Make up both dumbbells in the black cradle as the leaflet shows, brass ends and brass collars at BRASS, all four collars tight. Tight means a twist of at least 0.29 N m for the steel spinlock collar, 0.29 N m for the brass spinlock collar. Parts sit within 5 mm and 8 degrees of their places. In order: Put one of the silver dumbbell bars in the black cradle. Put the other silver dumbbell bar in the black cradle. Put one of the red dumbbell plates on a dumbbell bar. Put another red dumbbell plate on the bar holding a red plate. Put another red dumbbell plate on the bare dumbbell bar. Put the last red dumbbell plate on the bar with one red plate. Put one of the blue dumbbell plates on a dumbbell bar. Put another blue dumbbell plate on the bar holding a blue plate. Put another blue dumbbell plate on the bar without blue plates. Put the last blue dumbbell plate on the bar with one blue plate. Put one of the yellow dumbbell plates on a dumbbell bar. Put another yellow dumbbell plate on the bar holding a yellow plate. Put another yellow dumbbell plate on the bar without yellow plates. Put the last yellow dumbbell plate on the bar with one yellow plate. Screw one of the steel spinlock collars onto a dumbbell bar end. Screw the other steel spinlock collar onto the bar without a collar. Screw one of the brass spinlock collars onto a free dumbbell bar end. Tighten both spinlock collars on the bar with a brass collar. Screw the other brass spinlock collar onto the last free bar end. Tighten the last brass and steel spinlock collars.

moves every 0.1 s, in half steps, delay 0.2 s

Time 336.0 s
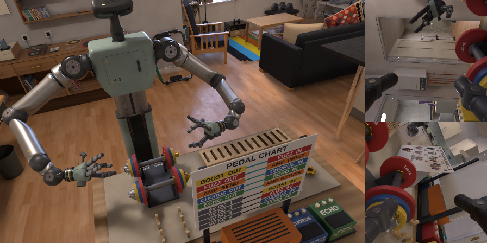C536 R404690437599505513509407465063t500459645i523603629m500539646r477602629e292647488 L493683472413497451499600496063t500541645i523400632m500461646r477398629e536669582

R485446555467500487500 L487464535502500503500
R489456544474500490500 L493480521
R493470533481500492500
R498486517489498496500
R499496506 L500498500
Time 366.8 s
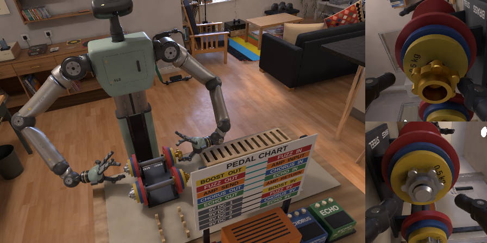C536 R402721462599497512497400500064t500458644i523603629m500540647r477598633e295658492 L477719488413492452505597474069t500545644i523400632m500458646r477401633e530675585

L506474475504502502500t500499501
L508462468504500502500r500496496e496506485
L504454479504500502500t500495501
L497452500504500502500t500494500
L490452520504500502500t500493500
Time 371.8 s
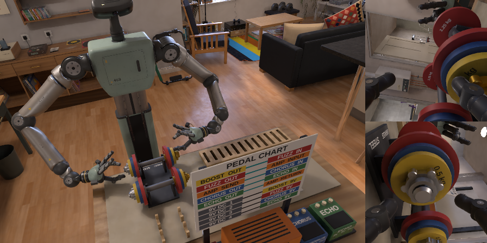C536 R402721462599496512496400500064t500458644i523603629m500540647r477598633e295658493 L473705488413500451493599511063t500538645i523400632m500458646r477403634e527675595

L505550481506500501500t500513500
L511540461504500499500t500512500
L515522451503500500500t500508500r500496496
L514504449503500500500t500503500
L511484456503498500500t500499500r500496497
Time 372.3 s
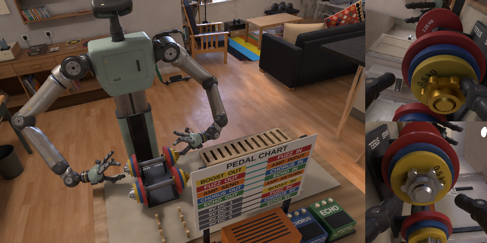C536 R402721462599497512497400500064t500458644i523603629m500540646r477598633e295658492 L473716487413500451491598517073t500548645i523400632m500458646r477401632e526678589

L507468467504498502500t500497500r500498498
L504456482504500502500t500494500r500496497
L498450497504500502500t500491501r500498498
L491452517504500502500t500488501r500499499
L482462539507502502500t500488500
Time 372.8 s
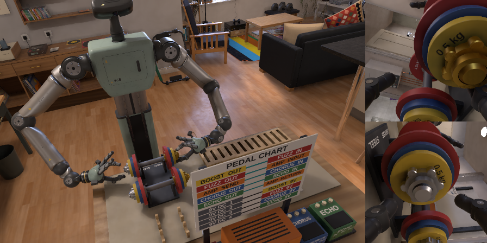C536 R402721462599497512497400500064t500458644i523603629m500540647r477598633e295658492 L476712476413502451490597521080t500555644i523400632m500458646r477398630e527679581

L478482553508502504500t500492500r500498498
L477500556508500504500t500496500e486502544
L481520548506500505500t500500501
L485534537506500505500t500503500
L490548520508500504500t500506500
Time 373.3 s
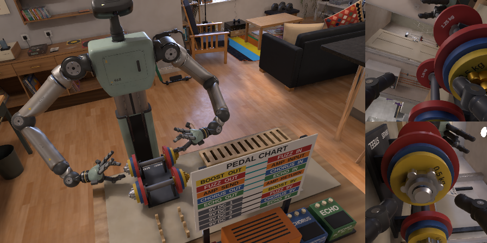C536 R402721462599496512496400500064t500458644i523603629m500540647r477598633e295658493 L474704483413503451490597524064t500539645i523400632m500458646r477399631e526677591

L495554504507500502500t500510501
L505552481506500501500t500515501
L512544463t500516501
L508536468500498500500t500512500
L505530491
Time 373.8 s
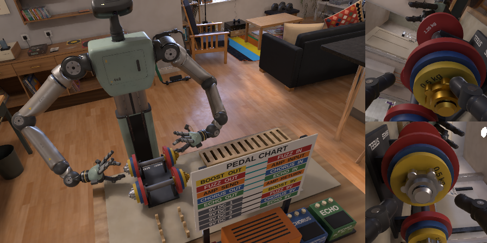C536 R402721463599497512497400500064t500458644i523603629m500540647r477598633e295658492 L472714489413503452487595530060t500536644i523400632m500458646r477399631e525679591

L509520511
L514508522t500498500
L514504517t500495500
hold
hold
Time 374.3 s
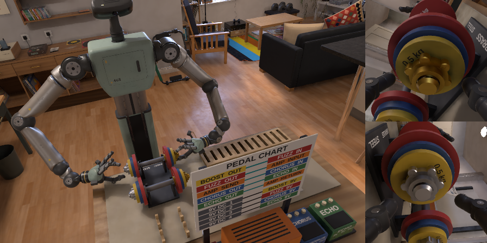C536 R402721462599496512496400500064t500458644i523603629m500540647r477598633e295658492 L475721486413503451486594531075t500550645i523400632m500458646r477399631e525679586

Lt500498500
hold
hold
hold
L498498504
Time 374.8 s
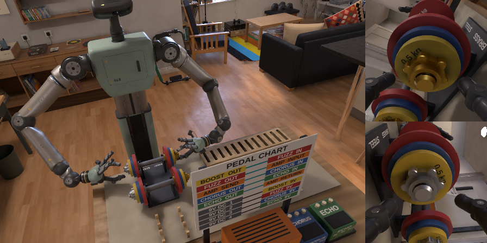C536 R402721462599496512496400500064t500458644i523603629m500540647r477598633e295658492 L476722487413503451486594531070t500546645i523400632m500458646r477399631e526679586

hold
hold
hold
R502500503492498499500t500504500m500497500 L501498502507500502500t500496500i500497497m500504500r500498498
R504500505482496496500t500505500m500495500 L501498502516500505500t500493500m500507500
R506500505474494492500 L500498500521500507500t500490500m500510500
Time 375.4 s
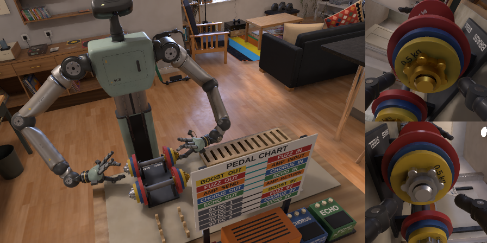C536 R402721462599497512497400500064t500458644i523603629m500540647r477598633e295658492 L476722487413503451486594531070t500545644i523400632m500458646r477399631e526679587

R506500505467494490500t500505500m500495500 L502498499523500507500t500495500m500505500
R506500505464492490500t500505500m500495500 L502496499523500507500t500495500m500505500
R506500505463492491500t500501500m500499500 L500496500521500507500t500495500
R506500505468492492500t500507499i500498502m500489498r500504497 L493498501511500504500t500494500i500497498m500509499r500498498
R506500505472494494500t500501500i500500501m500499500r500505496 L486498498504500502500t500499500i500496497m500501500
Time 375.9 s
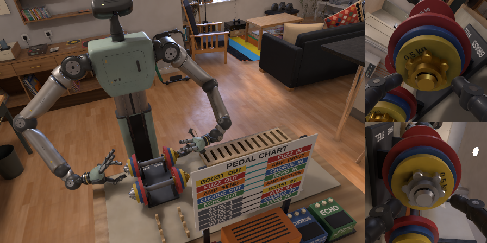C536 R403722463598494519489404524052t500464645i523603629m500534647r477598633e298659489 L476722486413507452481586548054t500537645i523401632m500466646r477400631e525679587

R511500507481496495500t500504500m500495499 Lt500499500m500502500
R515500506490498497500t500500501m500503501 Lm500497500r500496496
R512498506 Lm500498500r500496496
Ri500501499
Li500498498
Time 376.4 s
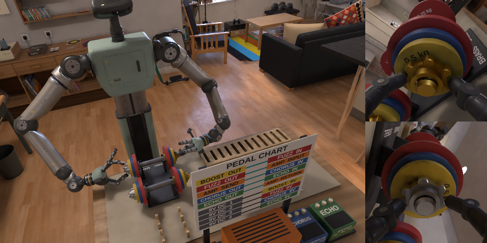C536 R406722464597493525482412544043t500468645i523602630m500529646r477601630e301660486 L474721486412508452479582553046t500534645i523399630m500470646r477400632e524680587

Ri500502498m500501500
Rt500502500m500498500 Lt500499500m500501500r500497497
Rt500506500m500494500 Lt500495500m500504500
Rt500509500i500502498m500491500 Lt500492500i500498498m500508500
Rt500511500m500489500 Lt500489500m500510500r500497497
Rt500503499m500497499 Lm500511500
Rt500507498i500500499m500491497r500499500 Lt500496499i500499499m500505499r500497498
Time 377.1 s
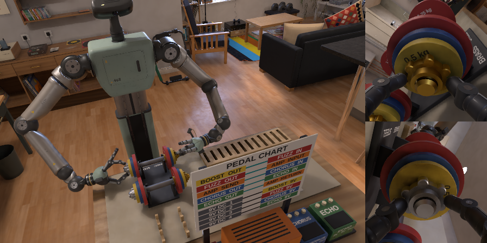C536 R407722464597493525482412544038t500471645i523601631m500526647r477601630e301660486 L474721486412508452479583552041t500530645i523399631m500472646r477401632e524680587

R502498503503500500500t500509497i500499501m500488496r500498502 L496498501497500500500i500500499m500505498r500498499
R506498505514500505500t500511498i500499501m500488497r500498502 L490498500486500495500t500492498i500501501m500511497r500500499
R511498507526500508500t500511497i500499500m500487496r500499501 L487498500474500492500t500491498i500501501m500512497r500502502
R515498509533500510500t500511497i500499501m500485495r500499501 L482498499469500489500
R516498511536498510500t500511497i500498501m500483495r500498501 L479498499467502490500t500490497i500501500m500514496r500501500
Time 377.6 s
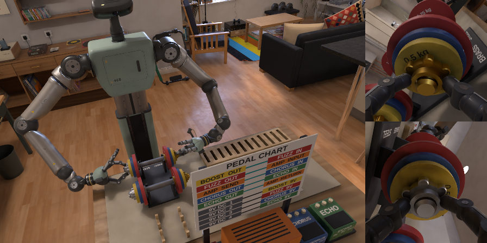C536 R407722464597494525483411542031t500474645i523598633m500523646r477598633e301659486 L475721486413508452480584551033t500527645i523401633m500476646r477399631e524680587

R516496511536498510500t500512497i500496503m500482495r500498502 L479500499467502490500t500489497i500501501m500515496
R516496511537500512500t500513496m500480494 L479500499467502490500t500488497i500502501m500516495r500501500
R516496511535500513500t500514496i500495503m500479494r500496503 L479498499467500490500t500487497i500504503m500518495
R517496509534498511500i500496503m500478493r500497502 L479500499467500490500m500519495r500497498
R517496509536498510500t500515496i500496503m500477493 L479500499466502489500t500486496i500505503m500520494r500497498
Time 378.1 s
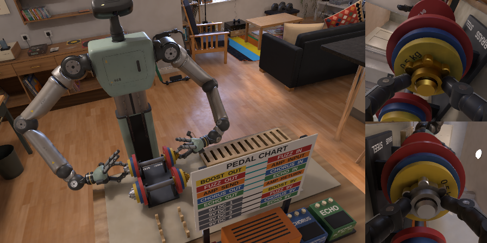C536 R407722465597496523494401510031t500475644i523594636m500523646r477596634e300660488 L474722486413502451490597522032t500526644i523403634m500477645r477407637e525679586

R517498509537500512500t500516495i500496502m500476492r500497502 L477500500466502489500t500486496m500522493
R517496509537500512500t500517495i500498501m500475491r500496503 L478500502466502489500t500485496i500504502m500523493r500499499
R516496511534498511500i500498501m500473490r500496503 L477498503469502489500t500484495i500504502m500525492
R516496511523498507500t500518494i500498501m500472490r500497502 L475498504478502494500t500483495i500503502m500526491r500501500
Rt500519494i500497502m500471489 Li500503502m500528490r500503502
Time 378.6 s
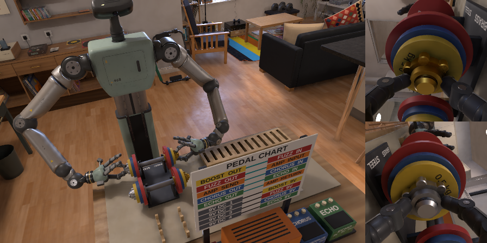C536 R407722464598499521503402479031t500475644i523588640m500523646r477592638e298659489 L475722485413496450499600493031t500525644i523410638m500476646r477406636e526678584

Rt500520493i500497502m500469488 Lt500482494m500530488r500505503
Rt500521492i500497502m500468487r500499501 L475496504494504499500i500503502m500531488r500506504
Lt500481494m500532487r500505503
Rt500522492i500498501m500467486r500498501 Li500502501r500504502
R513498510t500514495i500504498m500476491r500503498 L479496506t500487496i500496498m500523492r500498499
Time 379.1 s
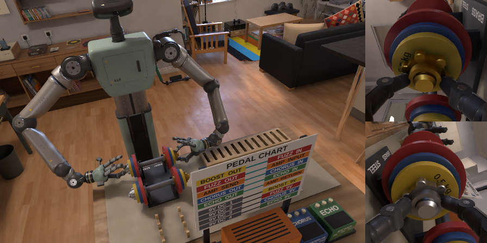C536 R407722464598500522507404472031t500475644i523585642m500524646r477589640e298659489 L475722485413495450503599485032t500524644i523414641m500475646r477410639e527678584

R509498508t500500499i500512492m500495498r500506496 L483496508t500501500i500488492m500505498r500490493
R503498508t500490501i500513491m500509501r500509494 L489496509t500510501i500485490m500492500r500486490
R499498506t500488501i500512491m500511501r500512490 L493498511t500512501i500487490m500490500r500488491
R492498503t500487501i500510492m500512501 L500498513t500513501i500492493m500488500r500492494
R487498500t500489501m500505500 L509500508t500512501m500493500
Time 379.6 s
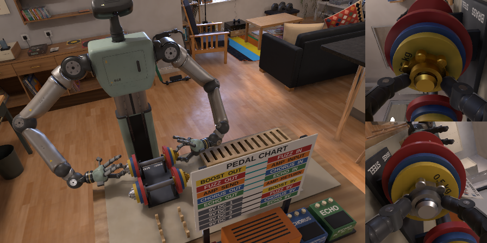C536 R407722464598500522507405471033t500474644i523593637m500525646r477593637e298659489 L475722485413495451503599484033t500526644i523406636m500476646r477405635e527678584

R488500497t500495500r500504496e501494494 Lt500504500m500498500
Rt500500501i500501499r500504496 L504498502t500499500
Rt500502500
Rr500504496
R500498503m500498500 L500498503501500502500m500501500
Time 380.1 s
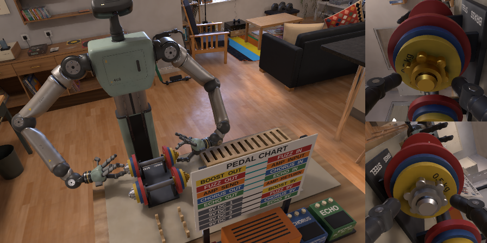C536 R405722464598500522507405469055t500462645i523603629m500534646r477599633e297658489 L476722487413494452502599483055t500538645i523398629m500465646r477398630e528677583

R500498500496500498500m500499500 L498498501510500503500
R500498500490500497500t500507499i500498502m500489498r500503497 L498498501516500505500t500493499i500501501m500510499r500501500
R500500500489500496500t500501500i500501500m500499500r500504496 L498498501525500509500t500499500i500499500m500501500r500499499
R500500500489500496500t500504500i500500501m500495500 L500498503531500511500t500496500i500500501m500505500
R501500502488500497500t500501500i500500499m500503501r500507494 L501498502537500512500t500500501m500498501
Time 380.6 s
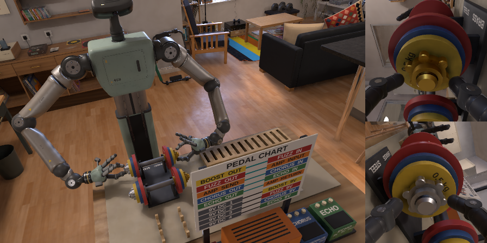C536 R405722464598499522505404473046t500466645i523602630m500529646r477598633e298658489 L476722487413495451499600492046t500534644i523398629m500470646r477400631e528677584

R500498500488500497500 L500498500537500512500i500501501r500497497
R500498500489500496500i500501499r500504496 L498498501537500512500
R500498500489500496500r500501499 L498496501537502512500
R501498502489500496500 L501496502535502513500r500497497
R501498502490500497500 L501498502535500513500
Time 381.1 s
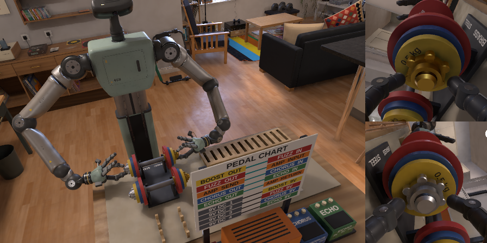C536 R405722463597498522502401484046t500467645i523602629m500531647r477603629e298658488 L476722487413503451488596526047t500533645i523398630m500469647r477400631e526678587

R504500502493500498500 L500498500537500512500
R505498504 L498498501537500512500
R508498504 L498496501536500510500
R508498504 L498496501537500512500
L500498500537500512500
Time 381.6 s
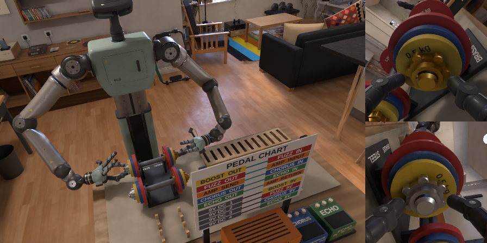C536 R406722464597497523500401490046t500467645i523603629m500531647r477603629e299659488 L476722487412509453478579557047t500533645i523398630m500469647r477400632e525679587

L501498502535500513500
L500498500535500513500
L498498501534502511500
L500496500533502510500
L498498501527500509500
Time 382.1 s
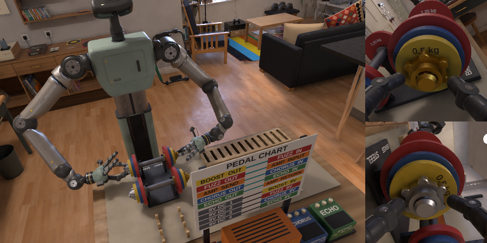C536 R407722464597497523500401490046t500467645i523603629m500531647r477603629e299659488 L476721487411514456470555578047t500533645i523398630m500469647r477400632e525680585

L492498499516500505500e505498494
L486498498507500502500
R500498503 L489498499503500500500
hold
hold
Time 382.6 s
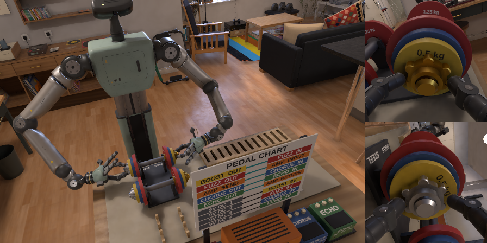C536 R407722464597497523500401490046t500467645i523603629m500531647r477603629e299659488 L474721486410517460468535588047t500533645i523398630m500469647r477400632e526680582

L501498502
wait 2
Rt500503500m500497500 Lt500496500m500504500r500497497
Rt500507500m500493500 Lt500492500m500507500
Rt500510500m500490500 Lt500489500m500510500
Rt500512500m500489500 Lt500500499m500511500r500497497
Rt500504499i500499501m500495499r500499501 Lt500494498i500501500m500509497r500498498
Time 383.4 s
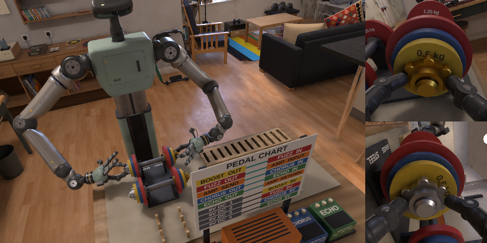C536 R407722464597498523500401490039t500471645i523603629m500527647r477603629e299659488 L474721486410517460468535588040t500530646i523398630m500473647r477400632e525680582

R501498502t500506498i500496503m500491497r500497503 Li500502501r500499499
R505498504507500502500t500510497i500495504m500486495r500496504 L494498502492500499500t500490498i500502502m500508497
R509498505523500507500t500511497i500495504 L488498501478500494500m500507498r500499499
R513496507533500510500t500511497m500485495r500497503 L483496501469500489500i500499499m500508498r500499499
R516496508534500511500t500512497i500496503m500483495 L479496499465500487500t500492499m500510498r500500499
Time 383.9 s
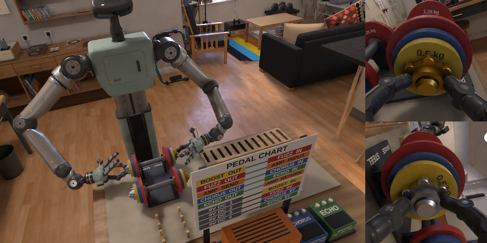C536 R407722464597498522501401486031t500474645i523599632m500523646r477600632e299659488 L474721486410516459468539586033t500527645i523402634m500477646r477402633e525680583

R517496509537500512500i500496503m500482495r500497502 L477496500461502489500t500491498i500501501m500511497
R519496511540498512500t500513496i500496503m500480494 L476494501460502491500i500503502m500513497r500499499
R519496508532498508500t500514496i500496503m500478493 L474492500468502492500t500490498m500514496
R521496507518500504500i500496503m500477492r500502499 L474490500480502498500t500490498m500516496r500498498
Rt500515496i500496503m500475491 Lt500489498i500504503m500518495
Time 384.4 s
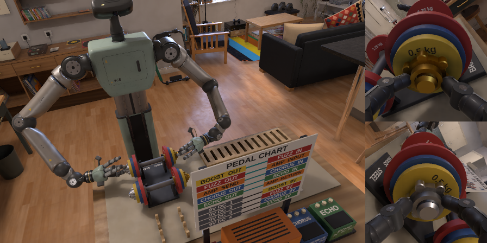C536 R407722464597502523512411457031t500476644i523593636m500524646r477593637e298658489 L474722486412514454474566570032t500526644i523404634m500476646r477406636e525679586

R521498504 Lt500488497i500505503m500519494r500498498
Rt500517495i500497502m500473490r500500499 Lt500487497i500505503m500520494r500497498
R521498504513502500500i500497502m500472490r500499501 L473488501486502501500t500486497i500504502m500521493r500497498
R521498504525502506500t500518494i500497502m500471488r500496502 L473490501474502495500t500485496i500502502m500523492
R522498503526502508500t500519494i500497501m500469488r500495504 L473490501471502495500
